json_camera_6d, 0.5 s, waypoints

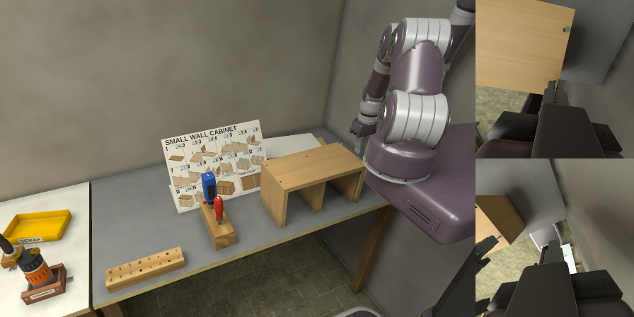R 657 -126 1102, 1 83 56, 99 -11 13, 0. L 464 -35 1127, 2 82 57, 93 -22 30, 6. Base. Camera 1659, -2 -82 -57
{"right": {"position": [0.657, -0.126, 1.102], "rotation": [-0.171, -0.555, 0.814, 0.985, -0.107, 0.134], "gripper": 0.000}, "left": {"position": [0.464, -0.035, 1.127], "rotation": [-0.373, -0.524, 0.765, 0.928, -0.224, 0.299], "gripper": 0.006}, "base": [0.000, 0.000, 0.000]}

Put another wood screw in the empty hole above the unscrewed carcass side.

{"right": {"position": [0.656, -0.127, 1.103], "rotation": [-0.171, -0.556, 0.814, 0.985, -0.106, 0.134], "gripper": 0.000}, "left": {"position": [0.464, -0.030, 1.130], "rotation": [-0.373, -0.525, 0.765, 0.928, -0.224, 0.299], "gripper": 0.000}, "base": [0.000, 0.000, 0.000]}
